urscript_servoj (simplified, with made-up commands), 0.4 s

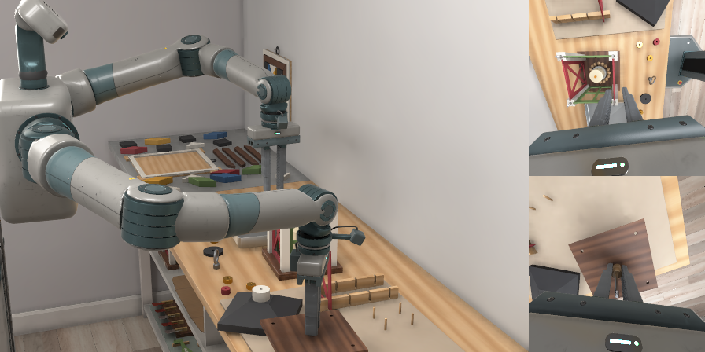R joints 88 72 -96 94 -91 83 -132, 561 -545 114, -1 0 -100, -44 -90 0, 20. L joints 104 14 -103 86 105 -82 -13, 634 5 221, -1 0 -100, -99 -13 1, 26. Torso joints 734. Base. Camera 89 -1940 918, 25 92 -31, 97 -26 -1
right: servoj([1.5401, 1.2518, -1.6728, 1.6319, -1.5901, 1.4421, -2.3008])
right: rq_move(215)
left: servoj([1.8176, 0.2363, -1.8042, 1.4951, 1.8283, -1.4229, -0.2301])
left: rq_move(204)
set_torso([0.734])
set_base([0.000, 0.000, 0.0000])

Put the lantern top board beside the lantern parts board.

right: servoj([1.4596, 1.2280, -1.7484, 1.5963, -1.6214, 1.2888, -2.3036])
right: rq_move(254)
left: servoj([1.7921, 0.1867, -1.7949, 1.4398, 1.8100, -1.4261, -0.3505])
set_torso([0.732])
